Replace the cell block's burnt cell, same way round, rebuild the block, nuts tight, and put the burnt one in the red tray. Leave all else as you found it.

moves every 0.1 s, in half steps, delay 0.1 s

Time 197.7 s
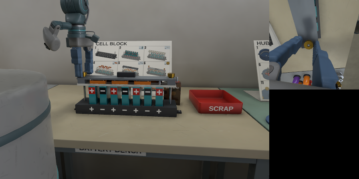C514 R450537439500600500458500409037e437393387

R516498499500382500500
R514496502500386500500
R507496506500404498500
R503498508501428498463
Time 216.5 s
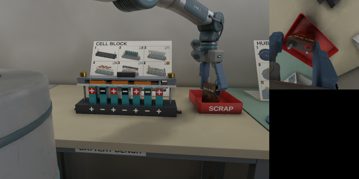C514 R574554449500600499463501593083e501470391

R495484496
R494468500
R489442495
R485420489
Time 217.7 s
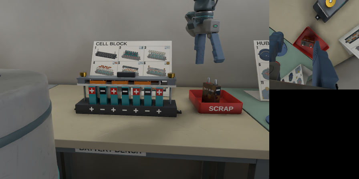C514 R565527442500600500463500593083e494432385

R497496497
hold
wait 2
R498498499
R500498500
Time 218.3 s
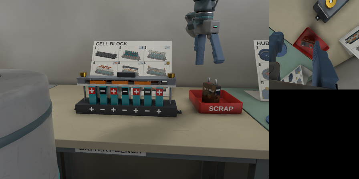C514 R565527442500600500463500593083e494432385

hold
hold
hold
hold
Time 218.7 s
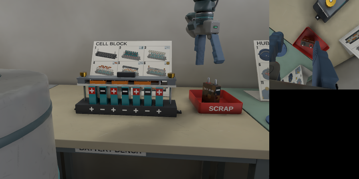C514 R565528442500600500463500593083e494432385

hold
hold
hold
hold
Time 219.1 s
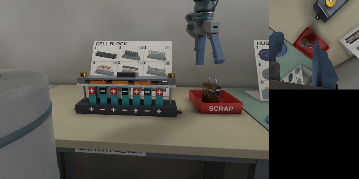C514 R565528442500600500463500593083e494432385

hold
hold
hold
hold
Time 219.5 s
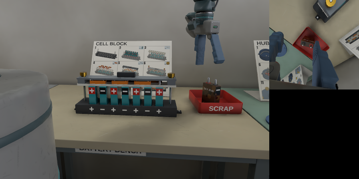C514 R565528442500600500463500593083e494432385

done
